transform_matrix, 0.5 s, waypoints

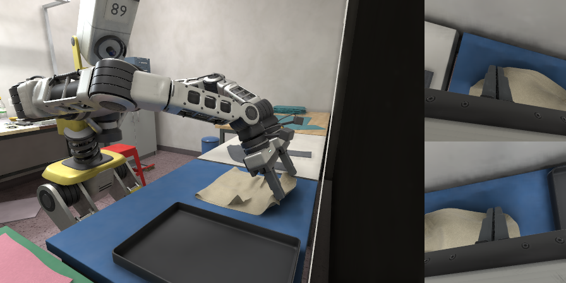R 648 -53 54, 48 -2 -88, -5 -100 0, 2. L 667 109 54, 51 -3 -86, -5 -100 0, 2. Base. Camera 692 -574 319, -38 89 -26, 92 39 0
right matrix: 0.878 -0.049 0.475 0.648 -0.042 -0.999 -0.025 -0.053 0.476 0.002 -0.879 0.054; gripper: 0.002
left matrix: 0.859 -0.055 0.509 0.667 -0.049 -0.998 -0.026 0.109 0.510 -0.003 -0.860 0.054; gripper: 0.002
base: 0.000 0.000 0.000

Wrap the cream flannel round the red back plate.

right matrix: 0.916 -0.046 0.398 0.537 -0.043 -0.999 -0.016 -0.041 0.398 -0.002 -0.917 0.086; gripper: 0.000
left matrix: 0.908 -0.054 0.416 0.564 -0.049 -0.999 -0.024 0.127 0.417 0.001 -0.909 0.086; gripper: 0.000
